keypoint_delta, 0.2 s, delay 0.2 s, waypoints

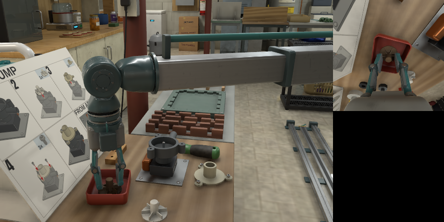R -125 374 581, 0 100 0, 95 0 31, 32. Base. Camera 407, 0 35 94, 100 0 0

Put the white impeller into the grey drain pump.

R501490500505499501496500499 B500499500
